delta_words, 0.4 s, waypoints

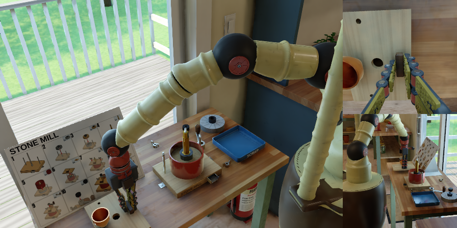R -191 832 676, 0 100 1, 82 0 57, 15. Camera 892, -3 56 83, 100 5 0

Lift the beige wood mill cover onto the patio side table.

R left 1 down 3 tipaway 0 close 9
